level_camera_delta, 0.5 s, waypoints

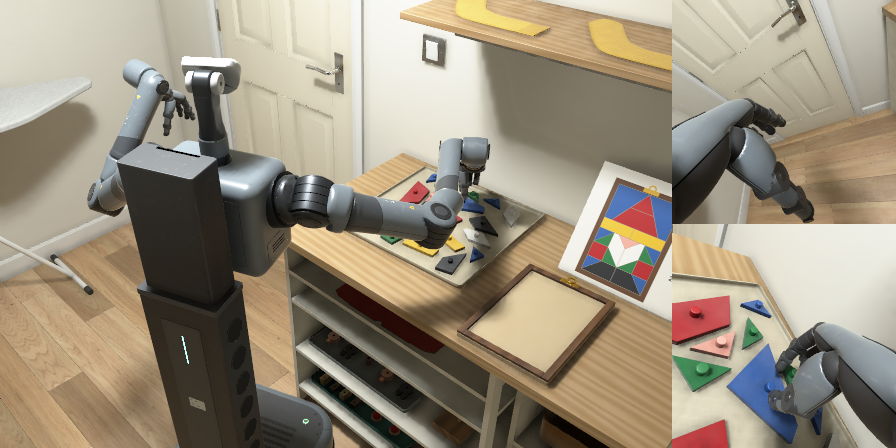R 357 1053 1679, 0 100 -1, 18 0 98, 15, tips 17 25 123, 25 68 125, 6 44 75, -13 40 67. L -507 877 1826, 0 100 0, -42 0 -91, 96, tips 17 13 122, 29 -106 123, 6 -107 125, -18 -107 121. Base. Camera 1105, -2 57 82, 100 3 0

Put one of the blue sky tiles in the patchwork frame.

R501520502t500500501i501500500m500500499r500499499 L500500500 B500500500
